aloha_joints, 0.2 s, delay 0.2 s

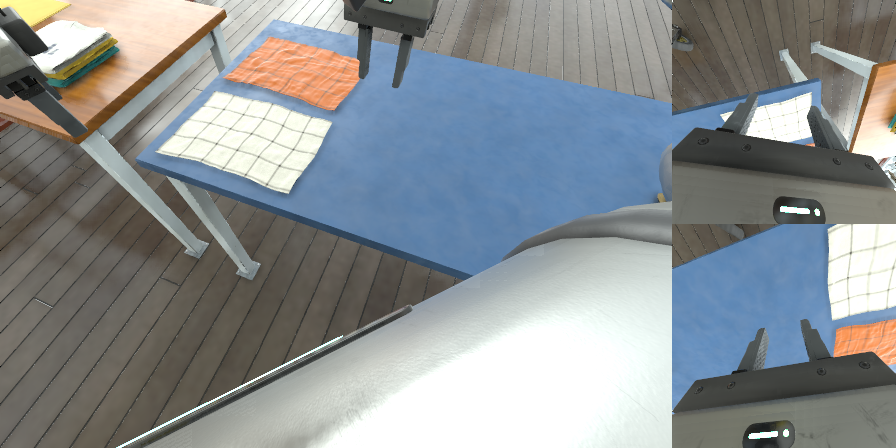R joints 95 55 -89 98 -87 95 -87, 459 -273 1052, 0 0 -100, 77 64 0, 46. L joints 74 24 -53 72 61 -106 -35, 574 179 1052, 14 -1 -99, 94 32 13, 70. Torso joints 466. Base. Head -25 60. Camera 100 -28 1322, 45 -21 -87, -42 -91 0
[1.296, 0.424, -0.926, 1.249, 1.056, -1.847, -0.616, 0.63, 1.659, 0.961, -1.555, 1.713, -1.510, 1.650, -1.515, 0.41, 0.466, 0.000, 0.000, 0.000, -0.437, 1.046]

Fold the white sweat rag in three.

[1.300, 0.413, -0.931, 1.223, 1.052, -1.840, -0.626, 0.63, 1.656, 0.955, -1.557, 1.699, -1.511, 1.648, -1.523, 0.41, 0.466, 0.010, 0.000, 0.011, -0.435, 1.045]
